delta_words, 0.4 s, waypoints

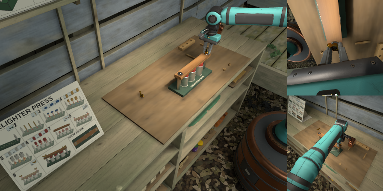R 378 799 1185, 0 100 -1, -78 0 63, 20. Camera 960, 0 70 71, 100 0 0

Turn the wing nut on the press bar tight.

R up 1 cw 1 open 15
